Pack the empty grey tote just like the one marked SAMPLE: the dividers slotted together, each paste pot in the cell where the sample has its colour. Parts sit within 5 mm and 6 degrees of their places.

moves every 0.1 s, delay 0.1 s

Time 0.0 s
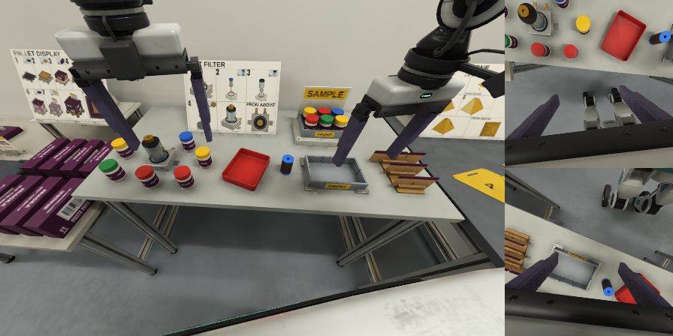C548 R565570320500600500402500482128e616489265 L461553315500600500598500518128e402497270

hold
R500497500 L500497500
R500491500e500491500 L500491500e500491500
R500485500e500484500 L500485500e500484500
R500486500e500484501 L500486500e500485500
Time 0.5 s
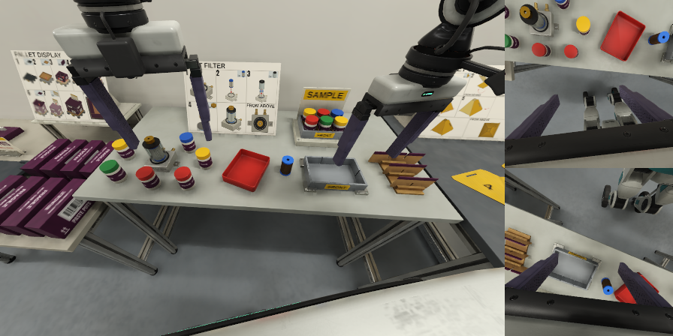C548 R565569320500600500402500482128e616490265 L461553315500600500598500518128e402498270

R500493500e500492501 L500493500e500492500
hold
hold
hold
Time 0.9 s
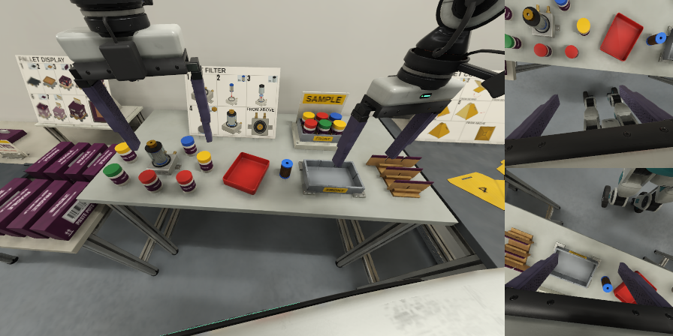C548 R565570320500600500402500482128e616489265 L461553315500600500598500518128e402497270

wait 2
B499500496
B498500485
B496500471
R501500499 B495500458
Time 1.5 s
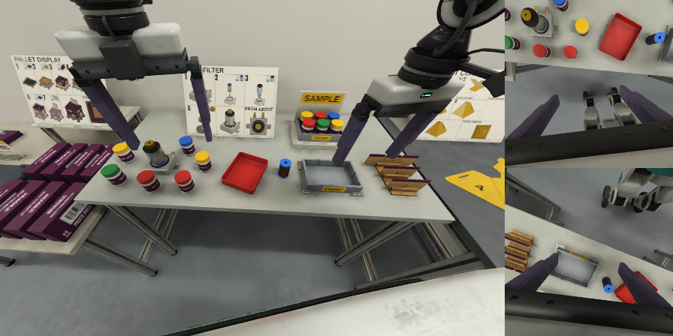C548 R566570320500600500402500482128e616489265 L461553315500600500598500518128e402497270

L502499500 B493500448
R501500499 B492501439
B491501433
R501500499 B491501428
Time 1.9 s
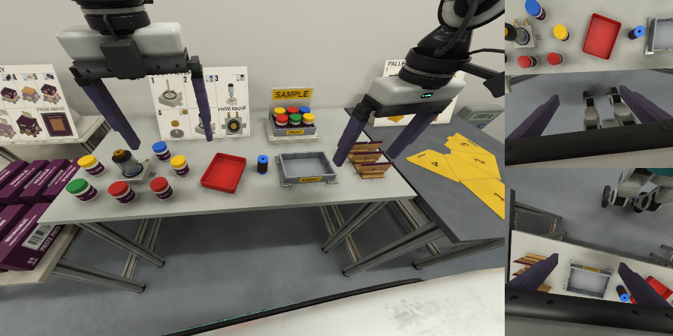C548 R566570319500600500402500482128e616489265 L461553315500600500598500518128e402497270

B490500427
B491500428
B491501432
B492501438
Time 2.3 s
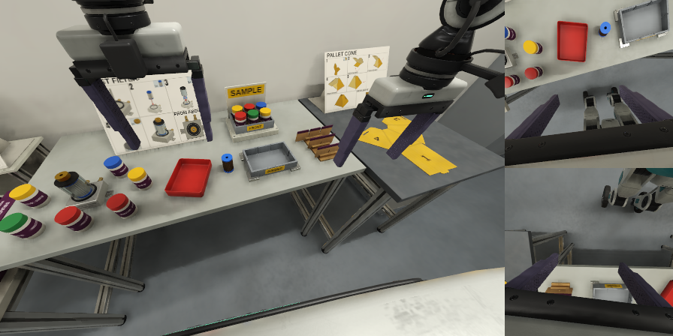C548 R566570319500600500402500482128e616489265 L461553315500600500598500518128e402497270

B493500446
B495500457
R499500501 B496500469
L499501500 B497500483
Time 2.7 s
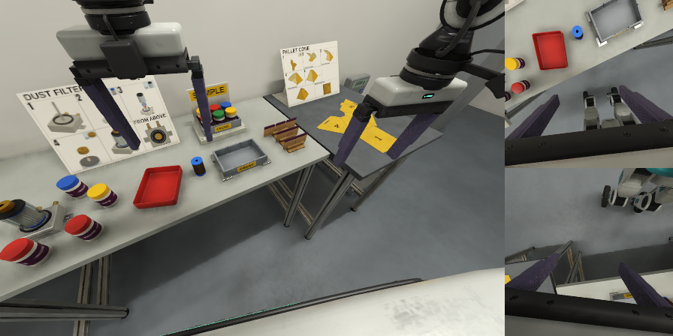C548 R566570319500600500402500482128e616489265 L461553315500600500598500518128e402497270

B501500495
R499500501 L499500500 B511500501
B525500502
B539500502
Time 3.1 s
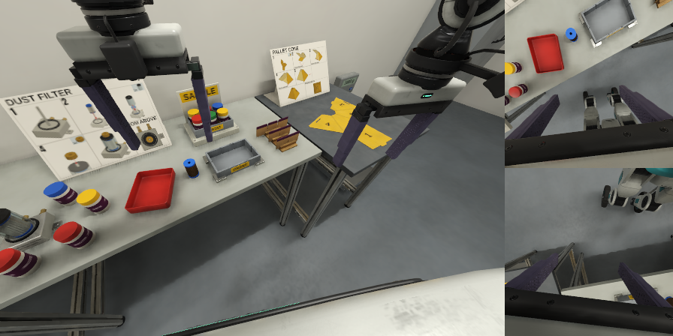C548 R565569320500600501402500482128e616489266 L461553315500600500598500518128e402497271

L499502503 B549500502
B556500503
R500500500 B559500503
L500500500 B557500503
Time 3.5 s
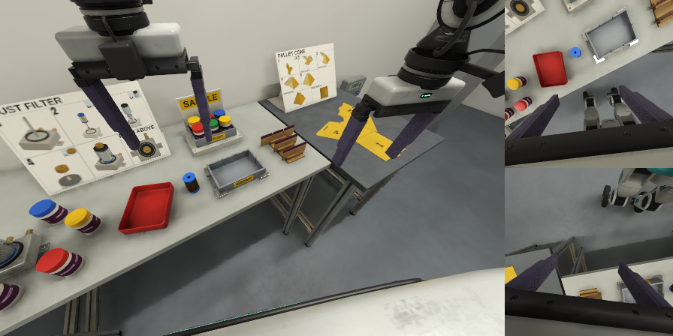C548 R565570320500600500402500482128e616489265 L461553315500600500598500518128e402497270

B551501503
B543501503
B531500502
B517500501
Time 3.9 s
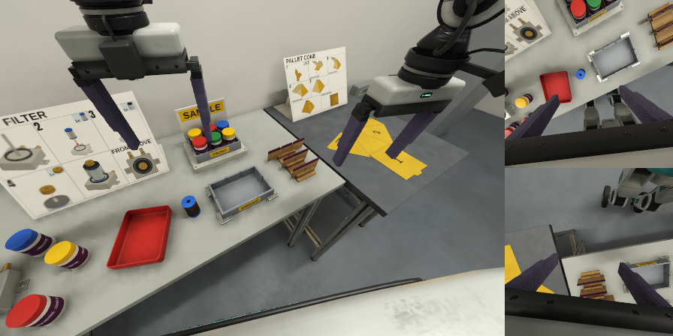C548 R565570319500600500402500482128e616489265 L461553315500600500598500518128e402497270

hold
hold
hold
hold
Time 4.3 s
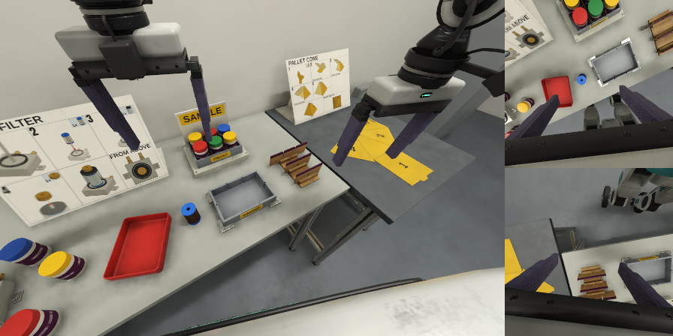C548 R565570320500600500402500482128e616489266 L461553315500600500598500518128e402497270

hold
hold
hold
R506497500500504500460 L496504496500501500460
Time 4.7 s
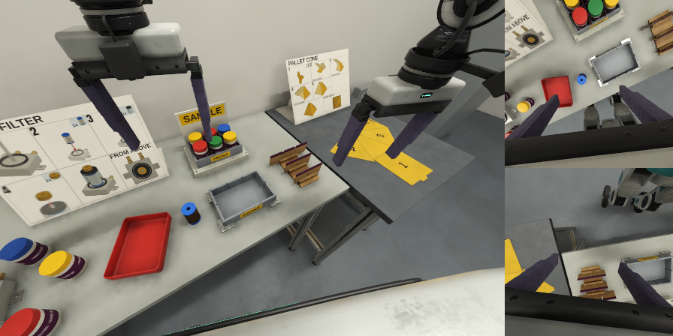C548 R565570320500600500402500482128e616489265 L461553315500600500598500518128e402497270

R514492500500510500460 L490509492500502500460
R526486500500518500460 L482516485500503500460
R536481500500524500460 L475523478500504500462
R541478500500527500460 L469528474500504500500
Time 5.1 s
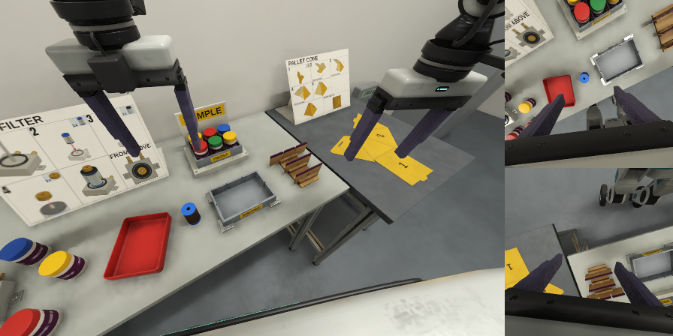C548 R572566320500600500400500498101e619490261 L457557311500600500599500515094e396499267

R543477500500529499460 L465531471500505500500
R544477497499530499467 L464532470499506500500e466519468
R543478491499530499500 L465533470499505500500
R538483475500526499500e509505467 L467530472500505501500
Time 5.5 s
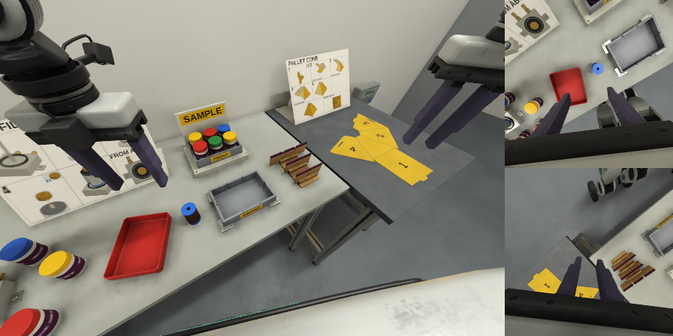C548 R590556319499600500408499540028e624493252 L442571299500600500600499507078e381508255

R530488459500520499500e509507455 L469528473499505501500
R521493448499514499500e501500446 L474523477499504500500
R514499444499510499500e495499442 L480518483500503500500
R511505444499508499500e493504441 L486513489500502501500
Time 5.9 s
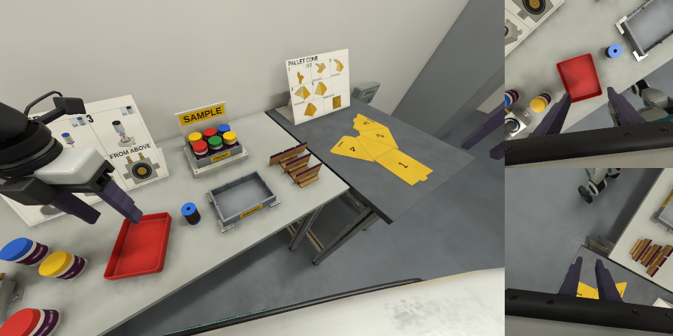C548 R603551304499600501425499566028e627496233 L429583288501600500600499500078e370518240

R510514449499508499500e494514448 L492508493499501501500
R506531469498507499500e499517468 L496503497
R502548490498505499500e503512490
R499555506499504499500 L500500501
